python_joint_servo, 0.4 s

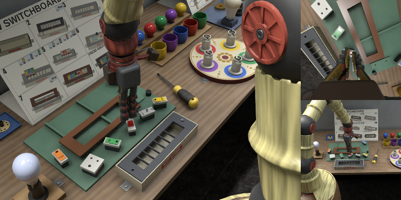R joints 20 19 39 90 0 31 -93, 542 -186 865, 1 0 -100, 95 -30 1, 7. Torso joints 248. Camera 27 243 1533, 51 -52 -68, -72 -69 -1
arm.servo_j([0.351, 0.333, 0.675, 1.578, 0.001, 0.541, -1.617])
arm.gripper.move(0.007)
torso.move(0.248)

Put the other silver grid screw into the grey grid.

arm.servo_j([0.297, 0.199, 0.738, 1.748, 0.001, 0.455, -2.179])
arm.gripper.move(0.005)
